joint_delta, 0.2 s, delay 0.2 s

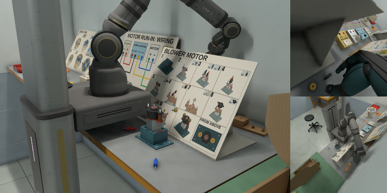R joints 27 31 2 95 19 78 -142, 404 -118 146, 0 -12 -99, -32 94 -11, 18, tips 13 18 104, 13 61 105, 6 36 62. Torso joints 572. Base. Camera -375 -835 411, 55 78 -30, 82 -58 -1

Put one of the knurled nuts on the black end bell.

R495611507493483408459501t500500500i500500500m500500500 B500500500
